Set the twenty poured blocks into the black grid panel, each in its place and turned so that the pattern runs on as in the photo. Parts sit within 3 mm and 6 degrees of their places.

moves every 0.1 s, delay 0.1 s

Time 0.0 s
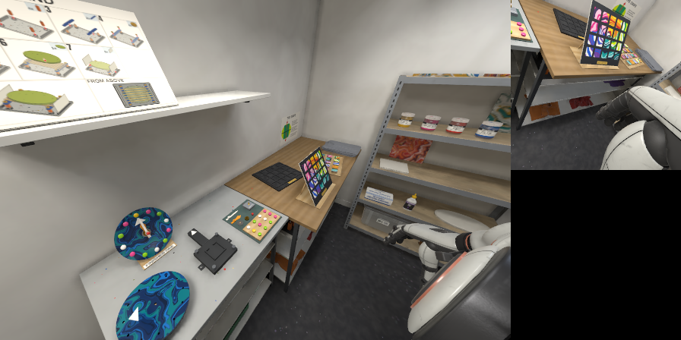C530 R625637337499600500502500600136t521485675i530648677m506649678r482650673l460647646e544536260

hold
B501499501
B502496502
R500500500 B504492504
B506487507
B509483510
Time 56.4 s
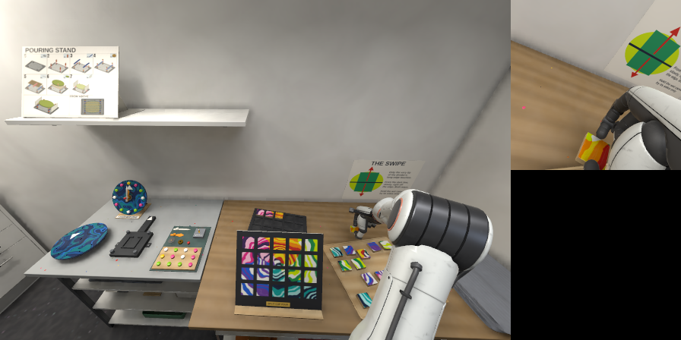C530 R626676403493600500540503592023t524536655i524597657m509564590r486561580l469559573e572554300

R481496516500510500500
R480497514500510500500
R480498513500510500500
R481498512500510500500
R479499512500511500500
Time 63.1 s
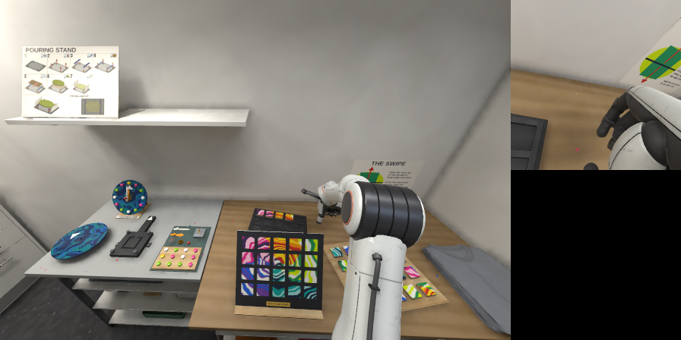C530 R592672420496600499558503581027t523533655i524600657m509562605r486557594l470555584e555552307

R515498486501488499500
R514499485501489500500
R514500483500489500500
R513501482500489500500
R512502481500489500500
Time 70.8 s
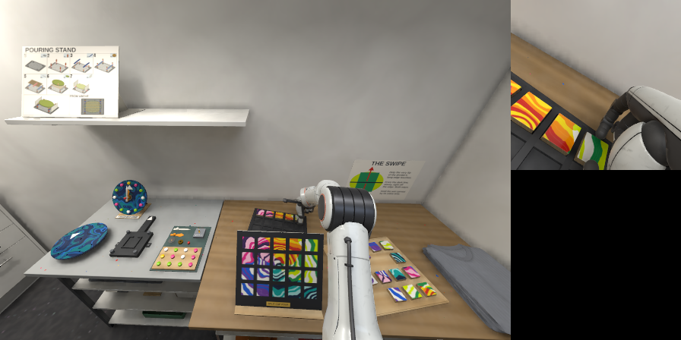C530 R566691437501600493523507597023t524536655i525596657m509564589r486561580l469559572e551566324

Rt500499500i500501500
R500500500
Rt500498500i500502500
Rt500497500i500503500
Rt500497500i500503500
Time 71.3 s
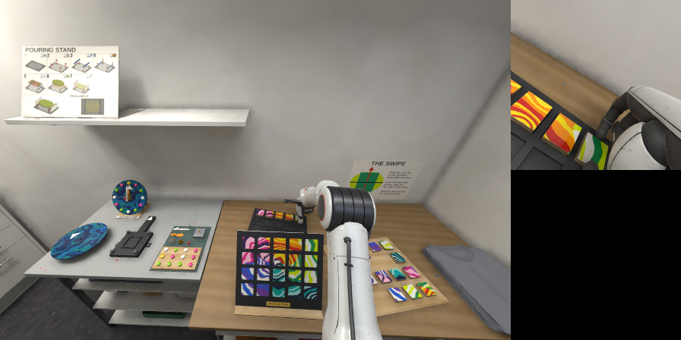C530 R566691437501600493522507597026t524534655i524598657m509564589r486561580l469559572e551566324

Ri500503500m500499504r500499502l500499502
Rt499500500i499501500m500498509r500500505l501496504
Rt499500499m500498511r500499506l500499506
Ri499500499m500500508r500499504l501499504
R500495499m500500506r500496506l500501505
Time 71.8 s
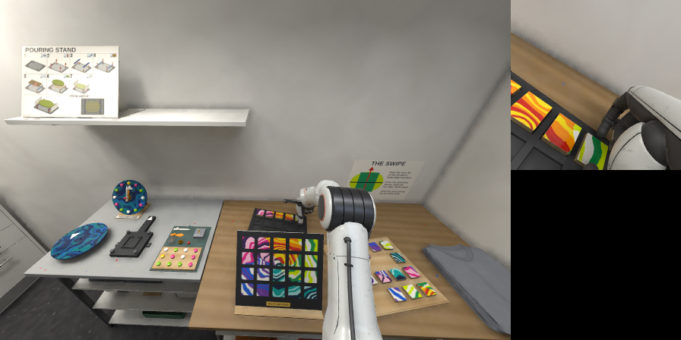C530 R566691437501600493522507597028t523532655i523601657m509562601r486560586l469557578e551566324

R501490498r500497505
R505486496m500500503r500498505l501500502
R511484492r500500503l501500502
R520486485501498500500r500500503
R529491478501497500500l500499502
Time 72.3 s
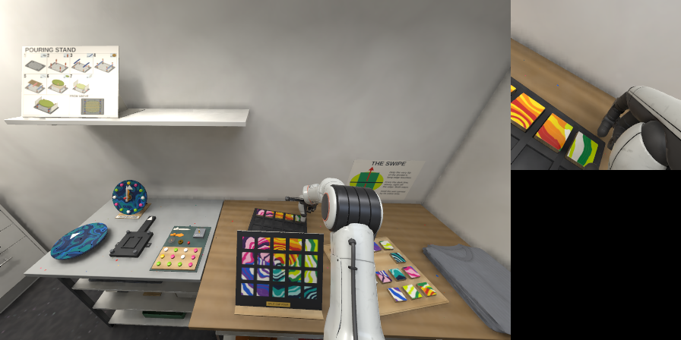C530 R570686435501600494522506597028t523532654i523601656m509562605r486557593l469557582e551563321

R537496472501496501500
R543498468500496501500
R545499467500496500500l501499501
R545499467500495500500
R545500467500495500500
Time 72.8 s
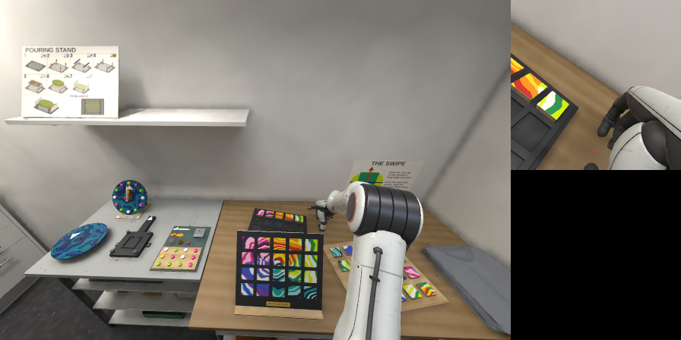C530 R593684417501600495513504599028t523532654i523601656m509562605r486557594l470555585e562557310

R545500467500495500500
R544500467500495500500
R545499467501495500500
R545499466501495500500
R544500466500496500500
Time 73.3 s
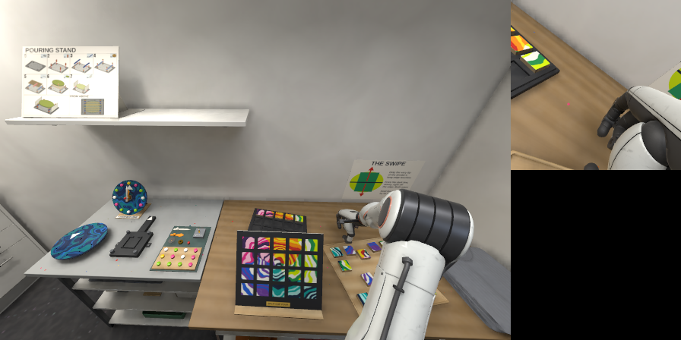C530 R618684400500600498504502600028t523532654i523601656m509562605r486557594l470555585e573556303

R545500466500496500500
R545500466500495500500
R544499467500495500500
R543500467500496500500
R544499466500496499500
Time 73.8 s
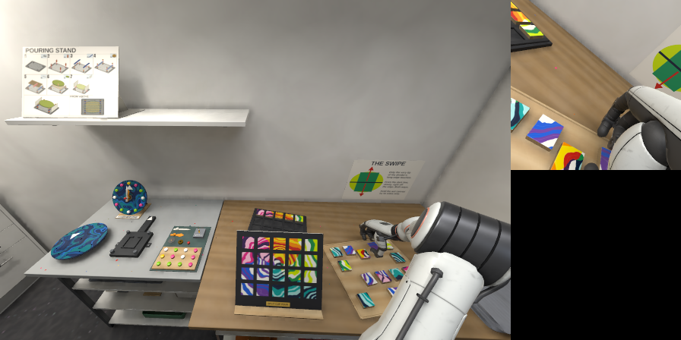C530 R640684385500600499496501600028t523532654i523601656m509562605r486557594l470555585e583558298

R544500466500496500500
R544502467500495500500
R543505468500495500500
R539507471500496500500
R533509475500497500500
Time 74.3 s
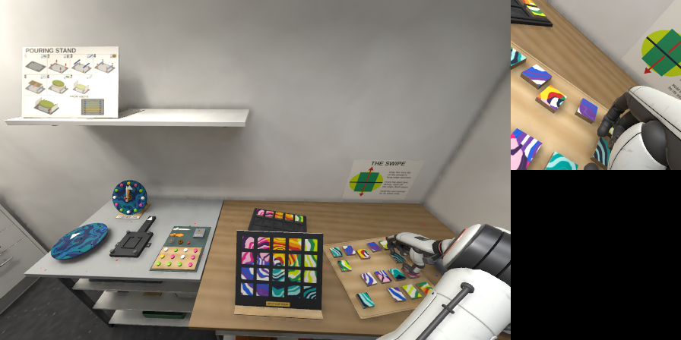C530 R664686367500600500487500599028t523532654i523601656m509562605r486557594l470555585e596565292

R523509481
R514507488500499499500
R507504494
hold
hold
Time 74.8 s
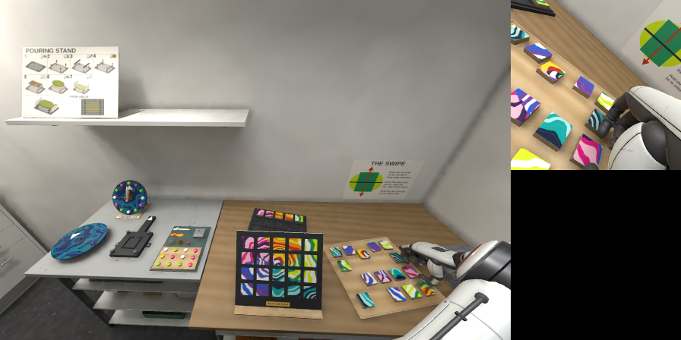C530 R674690360500600501484499599028t523532654i523601656m509562605r486557594l470555585e604572289

hold
R499499500500500500500
hold
R498502500
R497507500
R497509500
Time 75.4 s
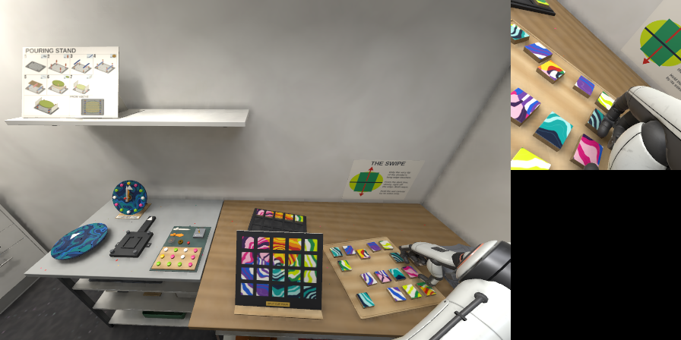C530 R673691360500600501484500599028t523532654i523601656m509562605r486557594l470555585e604573289

R498507499
R499503499
Rt500504500i500499500
R499499500t501507500i501495500
R499499500
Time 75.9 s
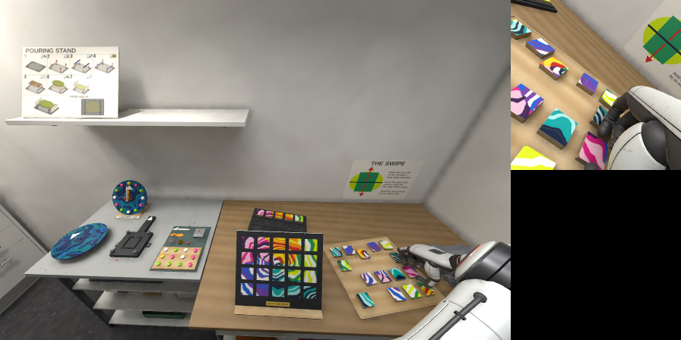C530 R673694360500600500484500599025t523534655i523600656m509562605r486557594l470555585e605574290

Rt501504500i501495500
Rt500500499i500499499r500501499
Rt500503498i500496498m500500497r500501497l500501498
Rt500507497i501493497m500499495r500500496l501500496
Rt500508497i501492497r500500496l501501496
Rt501509497i502491497m500500495r500500496l501501496
R499495499m500500495r500500496l501501496
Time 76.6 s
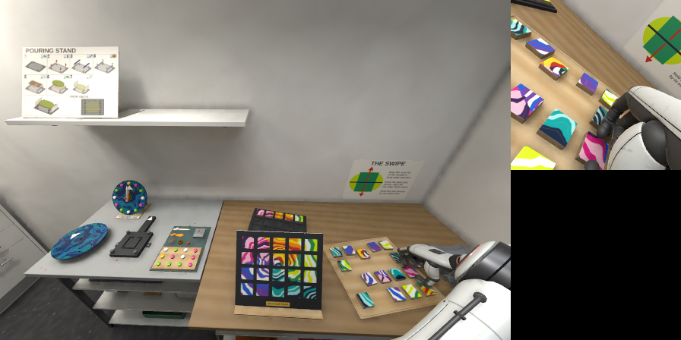C530 R673694360500600500484500599022t524537654i524597656m509561601r486557590l470556581e605574290

R499490500i501491497m500500496r500500496
R495485503500501500500m500500496r499501496l500501497
R489482507500503501500m500500496r499501496l500501497
R481478515499506501500m500500496r500501496l500501497
R473476521499509501500m500501496r500501497l500501497
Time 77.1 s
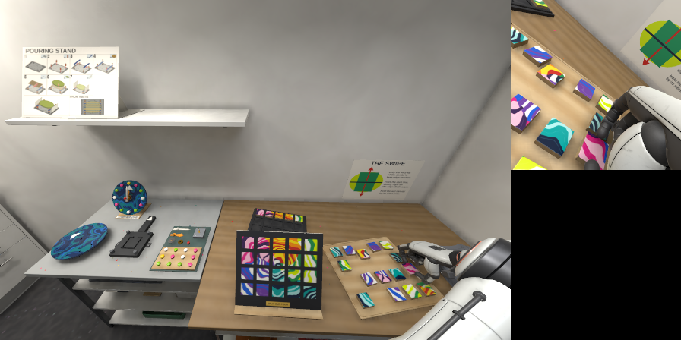C530 R670687362499600500488499599022t524536654i524597656m509562593r486558583l470558575e600568290

R465476528499511501500
R461477531500513501500m500502498r499502498l500501499
R459480532500514501500
R457484532500514501500
R457488531500514501500r500502499
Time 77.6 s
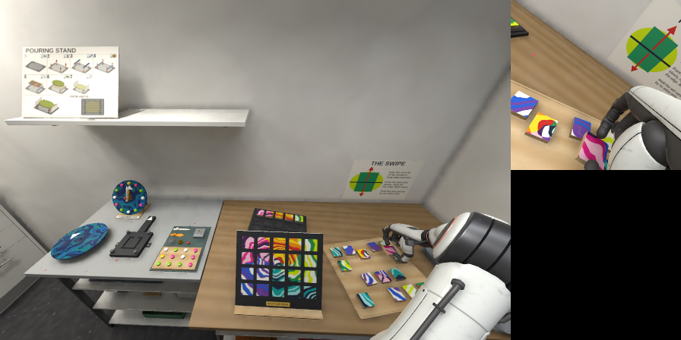C530 R653677377497600499509501600023t524536654i524597656m509564589r486559580l469559572e586557292

R456489532500514501500
R458490529500514501500
R460491526500513501500
R464492523500512501500
R468494520501511501500
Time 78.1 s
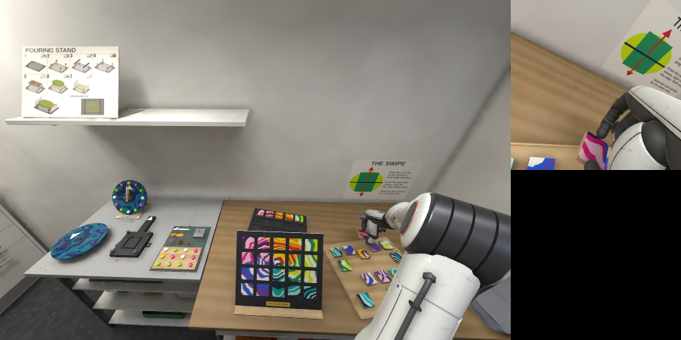C530 R630672393496600499535502594023t524536654i524597656m509564589r486561579l469559572e571550294

R471496516501509501500
R472496515500509501500
R473496514500509501500
R473497513501509501500
R474498512500509501500
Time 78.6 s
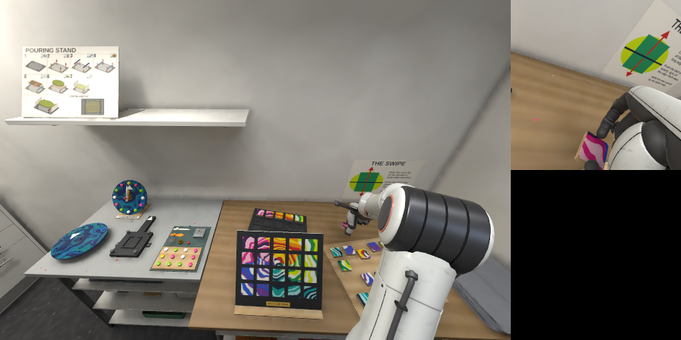C530 R614670402494600500551503586023t524536654i524597656m509564589r486561579l469559572e562548296

R472499512500509501500
R470499512500510501500
R469500511500510501500
R465501512501511501500
R458502514501514502500
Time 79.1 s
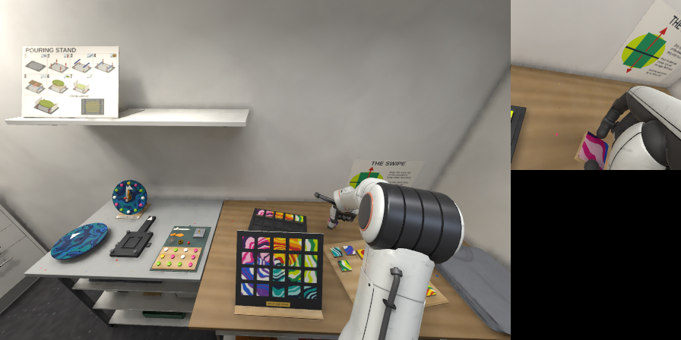C530 R597670410493600502567503574023t524536654i524597656m509564589r486561579l469559572e554548300

R451503515500516502500
R449505514500517501500
R448508512501517501500
R447508512501517502500
R447509511500516502500
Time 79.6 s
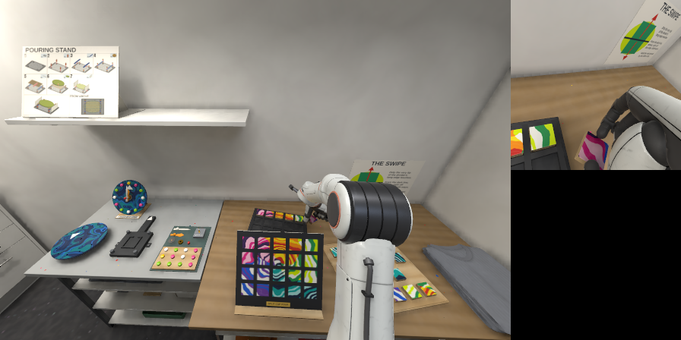C530 R573672417492600506585504552023t524536654i524597656m509564589r486561579l469559572e545550306

R446509512500516502500
R447509511501517502500
R447508511501517501500
R448508512500516501500
R448508513500516502500
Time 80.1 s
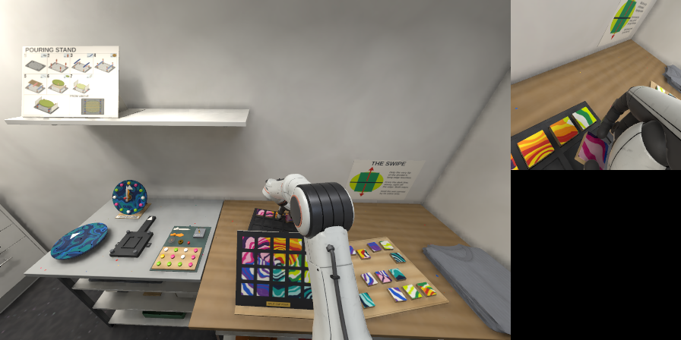C530 R544677424493599511598504522023t524536654i524597656m509564589r486561579l469559572e531560317

R448507513501516502500
R448506514501516502500
R451507515501515502500
R458511513501513502500
R466513510501511501500
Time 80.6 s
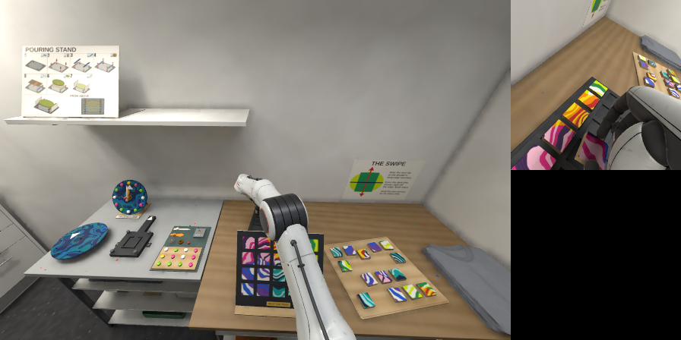C530 R516681432496599514599506490023t524536654i524597656m509564589r486561579l469559572e516579329

R478511507501507501500
R489507504501504502500
R497502501
Rt500509497
R501498500
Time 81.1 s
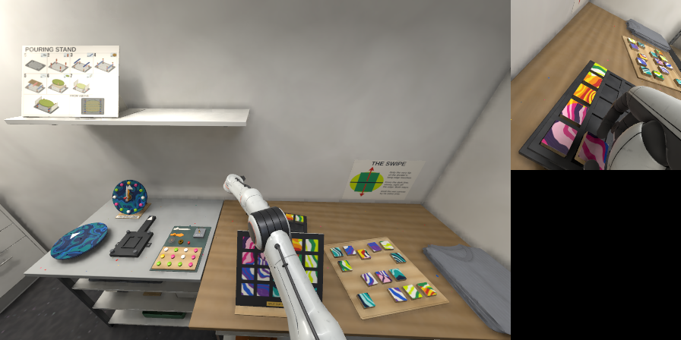C530 R504686435497599516597507477023t524536654i524597656m509564589r486561579l469559572e510593335

hold
hold
hold
hold
R503498499
hold
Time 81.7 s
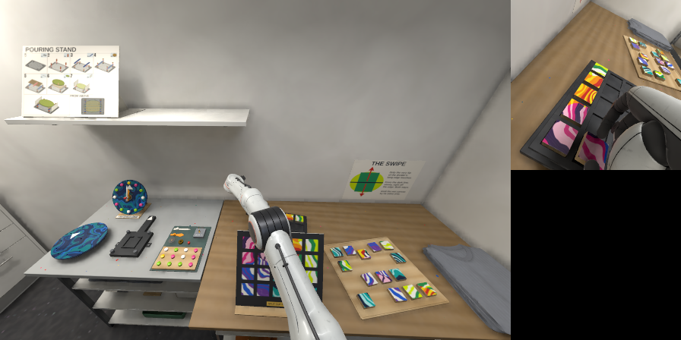C530 R504686435496599516597507478023t524536654i524597656m509564589r486561579l469559572e510593335

hold
hold
R501504499499500500500
R501508499
R501509499
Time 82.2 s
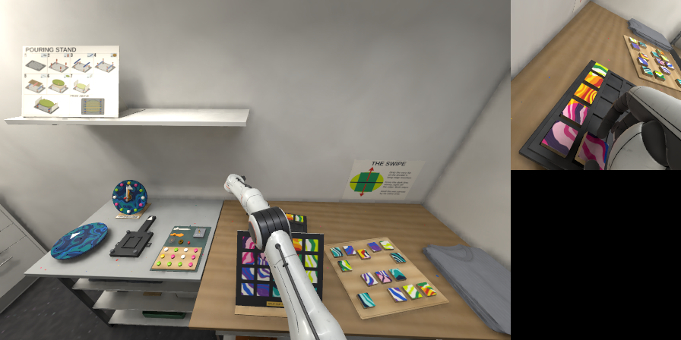C530 R505688435496599515597507478023t524536654i524597656m509564589r486561579l469559572e510595335

R501506499
R501503498
R502501498
R502499497
R503499496
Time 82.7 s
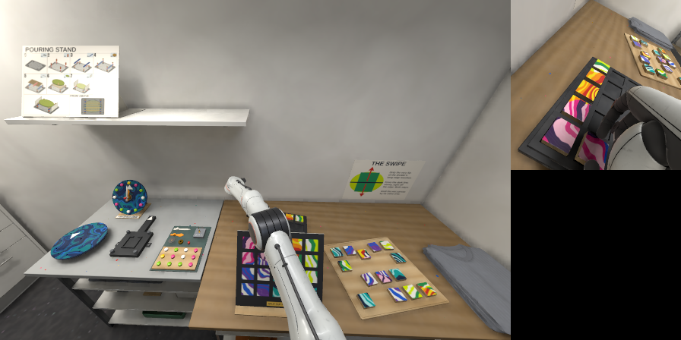C530 R505690435496599515597507478023t524536654i524597656m509564589r486561579l469559572e510595336

R502500497
R502502498t499507498i501493498
R502502499t500503499i501498499
Rt500499500i500501500
Ri500502500
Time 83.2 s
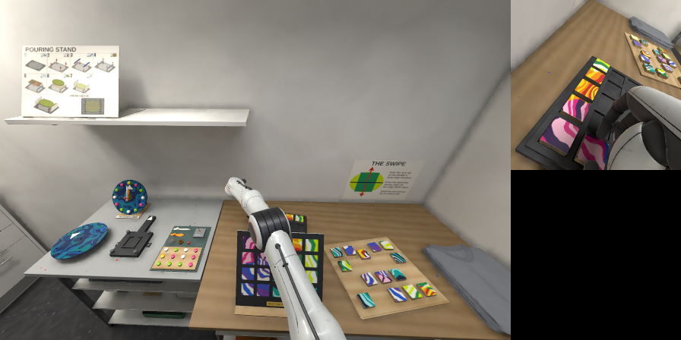C530 R505691434496599515597507478023t524536655i524596656m509564589r486561579l469559572e510594335

Rt499498500i499503500
hold
hold
Rt500499500i500501500m500499502r500499501l500499501
R500498499m500499508r500498506l501497504
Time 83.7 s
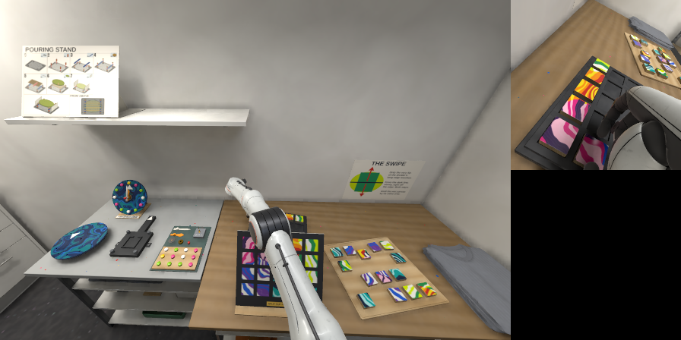C530 R505691434496599515597507478027t523534655i523599656m509564589r486561579l469559572e510594335

R500494499m500499508r500498505l500498504
R502489498m500500509r500498509l501498507
R507485496m500499508
R514484492499500500500m500499506r500499506l500500504
R525486487499499500500m500500504l501500502
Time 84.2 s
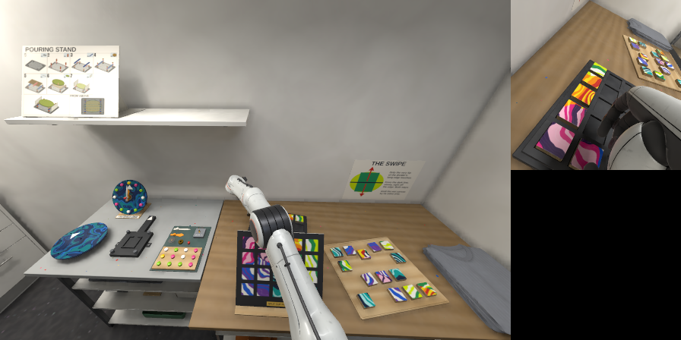C530 R508686433496599515597507478027t523533655i524600656m509562604r486557591l469556581e512589334

R535490482499498500500r500500503l501500502
R543493477498498500500l501500502
R547496475498498499500l500500502
R549497474498497499500
R550497474498497499500
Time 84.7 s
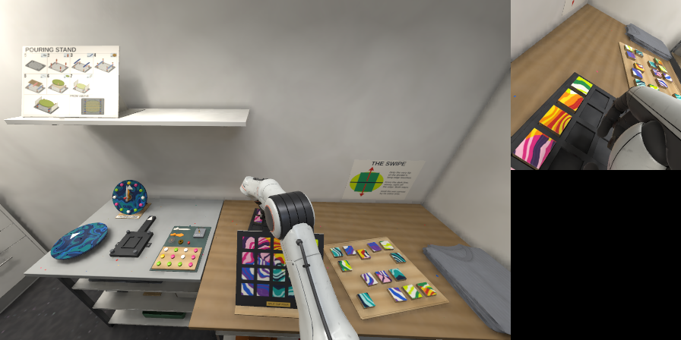C530 R531683421495599512598507483027t523533655i524600656m509562605r486557594l470556584e523570325

R550497474498498499500
R549497474498498498500
R549497474498498498500
R550497475498497498500
R550497475
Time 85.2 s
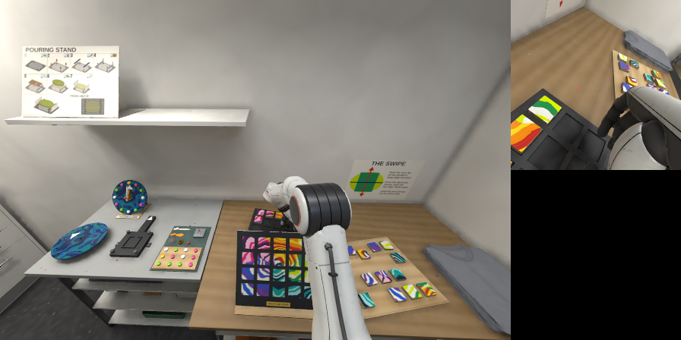C530 R558682407496600509599505488027t523533655i524600656m509562605r486557594l470556584e535558316

R550497474498498499500
R550496474498497499500
R550496475498497498500
R550497474498498498500
R549498474499498498500
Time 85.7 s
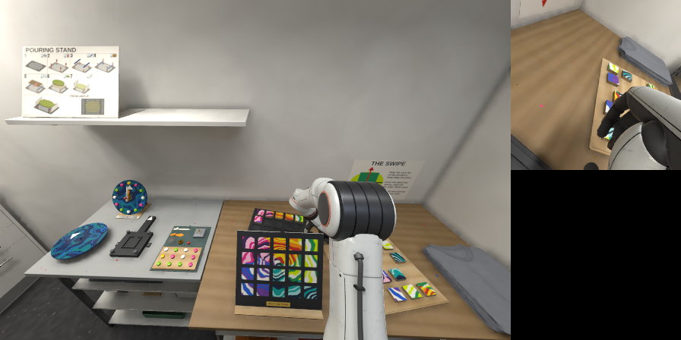C530 R584681394496600505600504493027t523533655i524600656m509562605r486557594l470556584e545551307

R549498472499497498500
R548498471498497498500
R547499471498496498500
R546500470499496498500
R545501467499495498500
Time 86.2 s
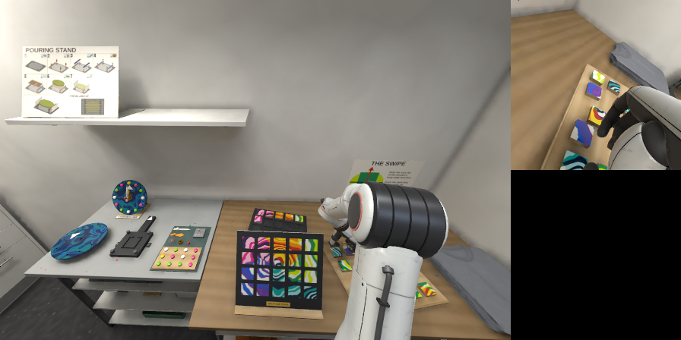C530 R608681380497600503600503500027t523533655i524600656m509562605r486557594l470556584e553548300

R544502466499495498500
R542506465499495498500
R541511464498494497500
R536514467499494497500
R530514473499495498500
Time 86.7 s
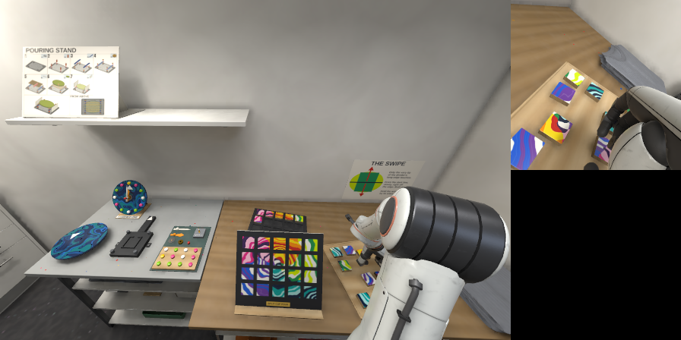C530 R631685361499600500599501511027t523533655i524600656m509562605r486557594l470556584e561546292

R520511481499497498500
R513508488
R506504495500499499500
hold
hold
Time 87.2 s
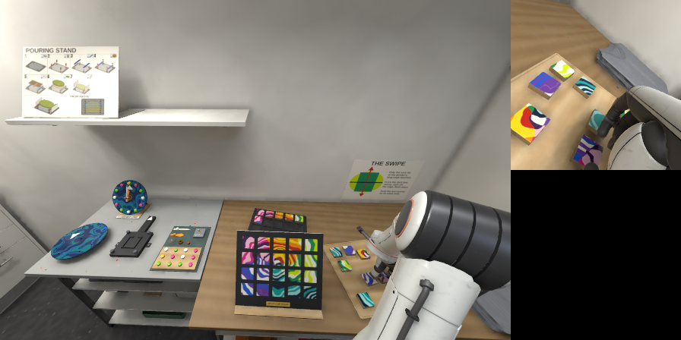C530 R639690354499600499599501516027t523533655i524600656m509562605r486557594l470556584e566547291

R500499499500501499500
R500499499
hold
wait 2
R499499500
R498500500
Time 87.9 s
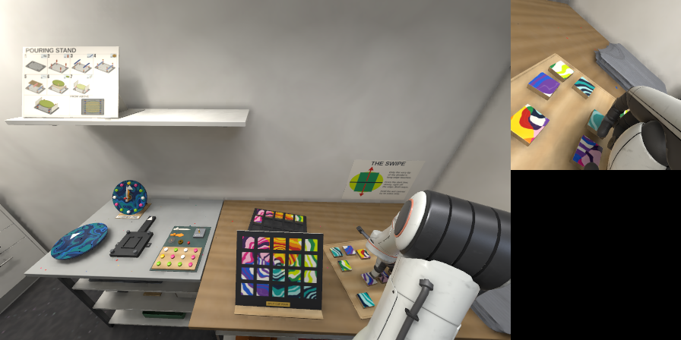C530 R640690354500600499599500515027t523533655i524600656m509562605r486557594l470556584e566547291

hold
hold
hold
R500504500500499500500
R500508500
R500509500
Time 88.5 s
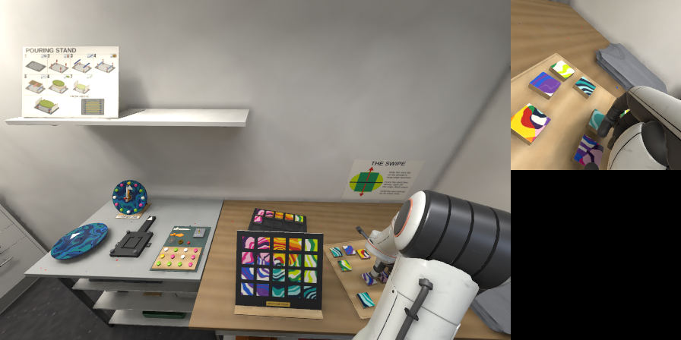C530 R639690354500600499599500516027t523533655i524600656m509562605r486557594l470556584e567547292

R500506500
hold
R499501499t500505500i500498500
Rt501507500i501496501
Ri501496501
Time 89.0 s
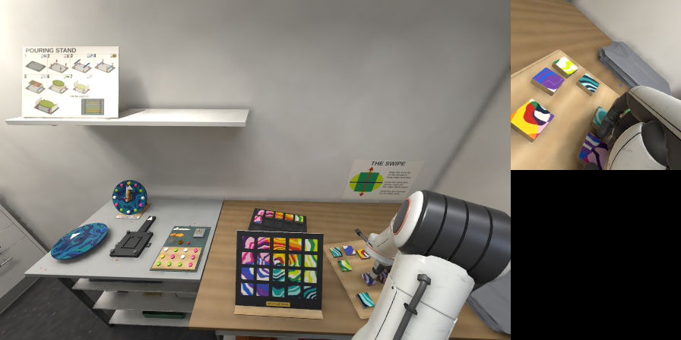C530 R639694354500600499599500516026t523534655i524600656m509562605r486557594l470556584e568548294

Rt500498500i499500500
Rt500502498i500497498m500500499r500500499l501500499
Rt500506497i501494497m500499495r500500496l501500496
R500499499i501494498
R500494499t501507498i501493498m500500495r500500496l501500496
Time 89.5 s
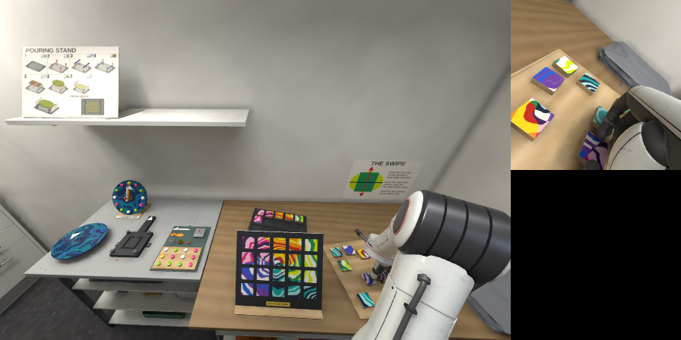C530 R639694354500600499599500516022t524537654i524597656m509562602r486557591l470556582e568549294

R499489500t501508498i501492498m500500495r500500496l501501497
R495483505500498500500m500500496r500500496l500501497
R491479510500494500500t501510497i502491497m500500496r500501496l500501497
R484476518500490500500m500500496r499501496l500501497
R477474525500487500500m500500496r499501496l500501497
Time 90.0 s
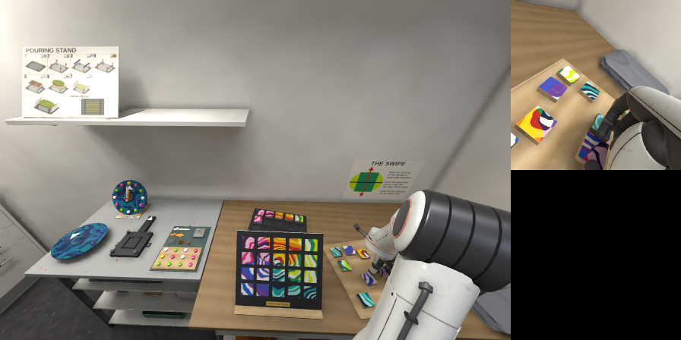C530 R635685359500600499597500524021t524537655i524597657m509562594r486558584l470558576e563545289

R472473531500485499500m500501496r499501496l500501497
R469472535500482500500
R468475537500481500500m500502498r500502498l500501498
R469480537501482500500
R469482538501481500500
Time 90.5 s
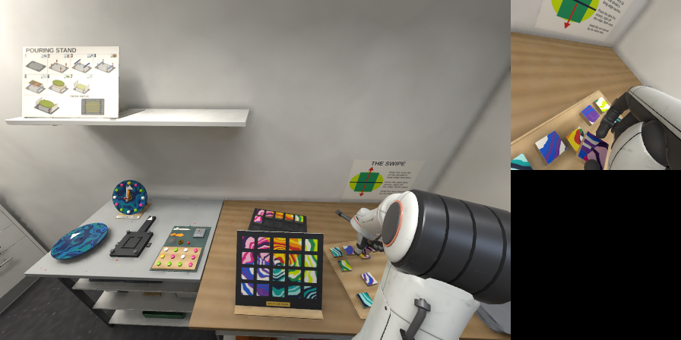C530 R619672377503600499584498554022t524537655i525597657m509564590r486560580l469559572e555542286

R469482538501481501500r500502499
R469482537501481501500
R468483537501480500500
R468484535502480500500
R467486534502480501500
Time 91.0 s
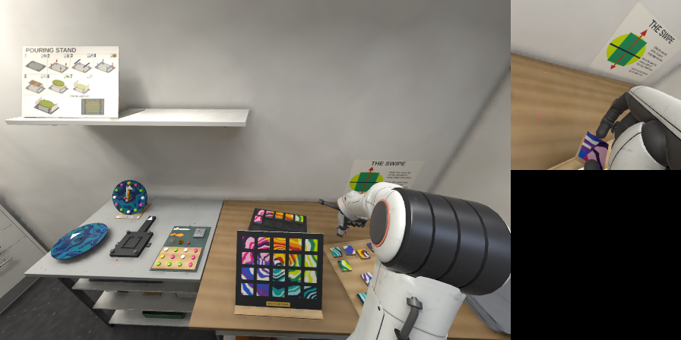C530 R604663396504600500562498578022t524537655i525597657m509564589r486561579l469559572e553542287

R469489530501480501500
R471493526501481501500
R473495523502482501500
R473497519502482501500
R473500516501482501500
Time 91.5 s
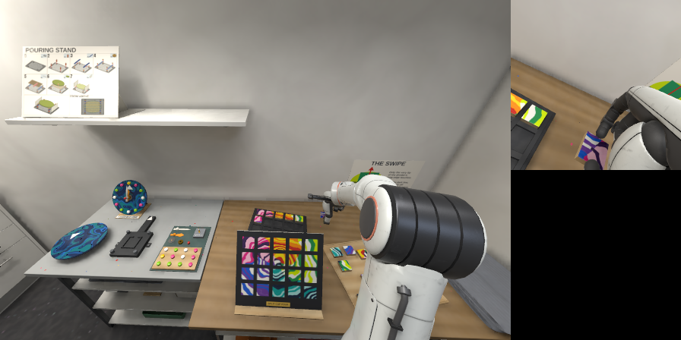C530 R586659412503600502527497596022t524537655i525597657m509564589r486561579l469559572e552544292

R474502515501482501500
R473504513502481501500
R471507511502481501500
R470507511501480501500
R466511510501476501500
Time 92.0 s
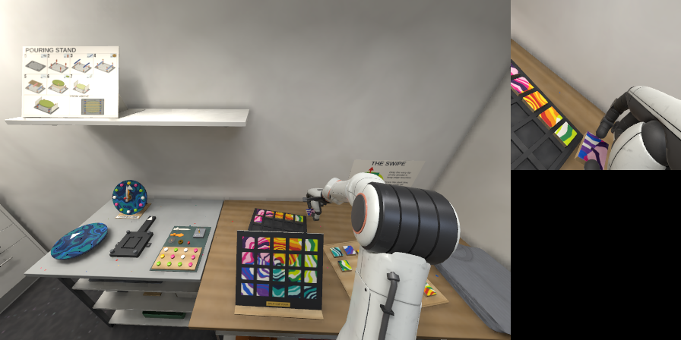C530 R572661419503600504495496600022t524537655i525597657m509564589r486561579l469559572e552546297

R463515509501473502500
R459519508501471502500
R456520508501469502500
R456520508501468502500
R454521509501468502500
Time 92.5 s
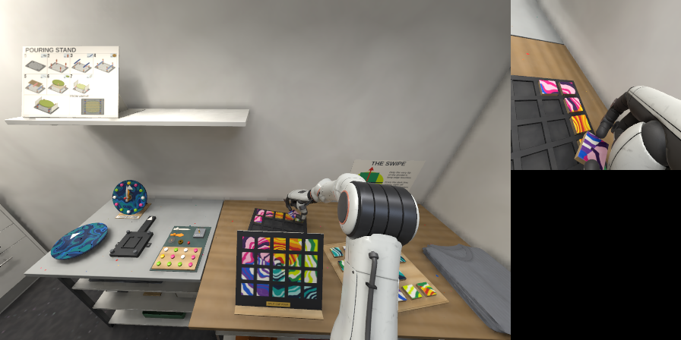C530 R548671424499600505439496579022t524537655i525597657m509564589r486561579l469559572e553556312

R455520510501469502500
R454520511500468502500
R457521512500470502500
R463522511500475502500
R473519508500481502500
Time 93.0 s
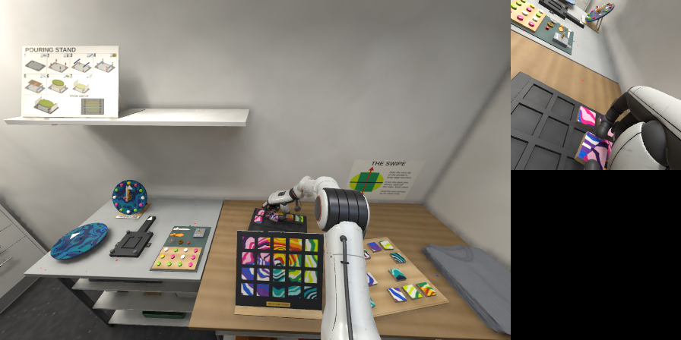C530 R526681430496600504408494538022t524537655i525597657m509564589r486561579l469559572e550570326

R482514505500487502500
R491508503500493501500
hold
R500500499
R501499498501501501500
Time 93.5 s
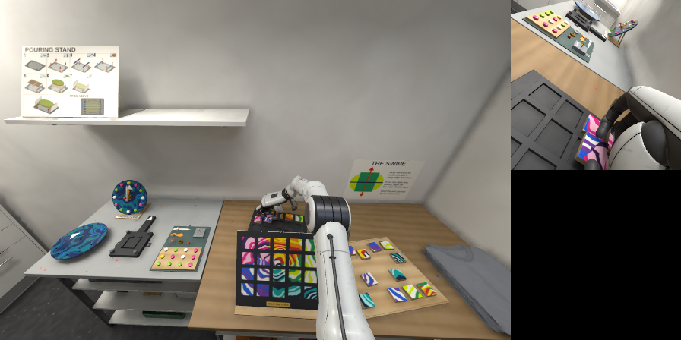C530 R519686433494600503403494522022t524537655i525597657m509564589r486561579l469559572e548581335

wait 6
R501499499
hold
hold
R500500499
R500504499499500501500
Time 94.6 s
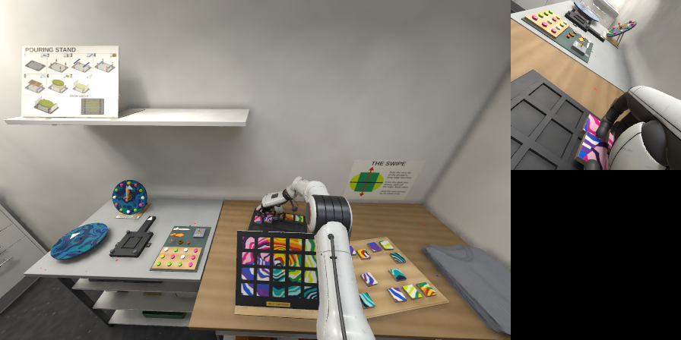C530 R519687432493600504403493522022t524537655i525597657m509564589r486561579l469559572e548581334

R500507499
R501508500
R500506499
hold
R501500498t502509497i501490496
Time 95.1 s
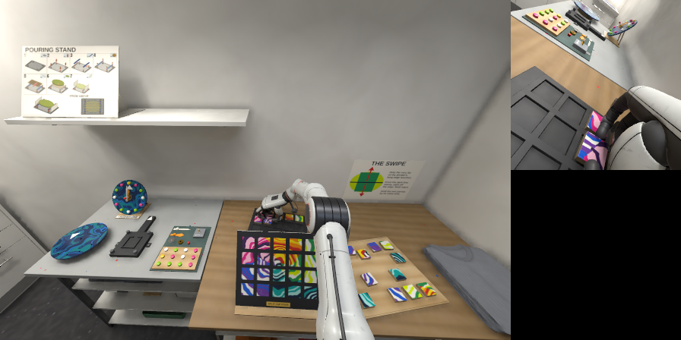C530 R519690432493600503403492522022t524537655i525597657m509564589r486561579l469559572e548583336

R502499497
R503500496
R502501497
R501502498t501507498i501493497
R501502498t500502499i500497499
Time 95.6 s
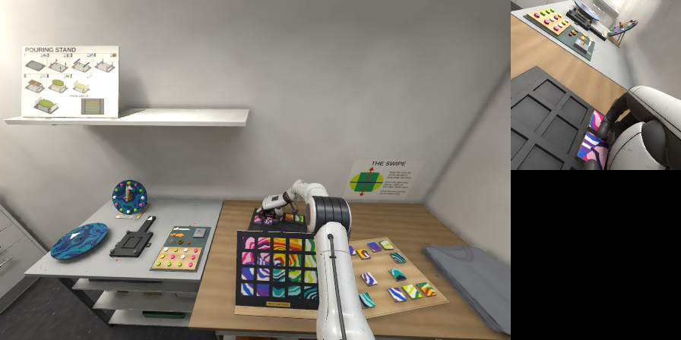C530 R520691432493600503403492522022t525537655i524597657m509564589r486561579l469559572e549583335

Rt500499500i500501500
Rt500498500
Rt500497500i500502500
Rt500497500i500502500
hold
